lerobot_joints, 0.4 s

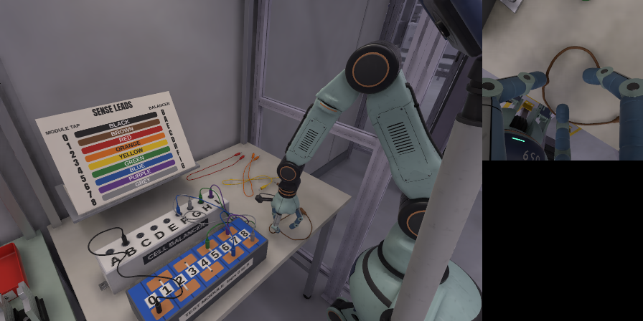R joints -15 21 133 -7 18 100, 321 94 47, 1 0 -100, 21 -98 0, 51, tips 0 -30 143, 30 18 146, -30 18 146. Torso joints 279. Base. Camera -48 664 742, 60 -59 -54, -68 -73 3
{"j1.pos": -15.4, "j2.pos": 21.2, "j3.pos": 133.1, "j4.pos": -7.4, "j5.pos": 18.1, "j6.pos": 99.8, "grip.pos": 36, "thumb_x.pos": 0.0, "thumb_y.pos": -29.8, "thumb_z.pos": 142.9, "index_x.pos": 30.5, "index_y.pos": 17.7, "index_z.pos": 146.3, "middle_x.pos": -30.4, "middle_y.pos": 17.6, "middle_z.pos": 146.3, "t1.pos": 278.9, "forward.pos": 0.0, "left.pos": 0.0, "turn_left.pos": 0.0}

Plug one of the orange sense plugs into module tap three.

{"j1.pos": -16.0, "j2.pos": 9.8, "j3.pos": 131.9, "j4.pos": -4.6, "j5.pos": 30.9, "j6.pos": 97.4, "grip.pos": 39, "thumb_x.pos": 0.0, "thumb_y.pos": -35.8, "thumb_z.pos": 145.9, "index_x.pos": 30.7, "index_y.pos": 18.0, "index_z.pos": 146.0, "middle_x.pos": -30.9, "middle_y.pos": 18.1, "middle_z.pos": 146.4, "t1.pos": 278.9, "forward.pos": -0.1, "left.pos": 0.0, "turn_left.pos": 0.0}
